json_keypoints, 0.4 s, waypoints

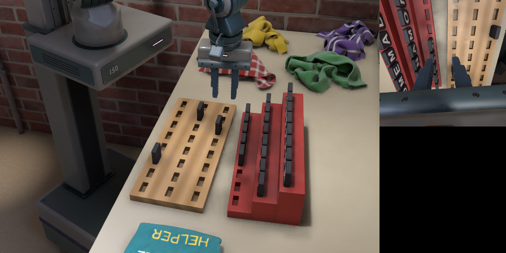R 568 -107 252, 0 0 -100, -91 -42 0, 30. Base. Camera 1021 -840 821, -48 63 -61, 81 59 -3
{"arm": {"points": [567.5, -107.1, 371.6, 590.5, -96.1, 251.7, 545.2, -117.4, 251.5]}, "base": [0.0, 0.0, 0.000]}

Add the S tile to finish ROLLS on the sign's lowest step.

{"done": true}
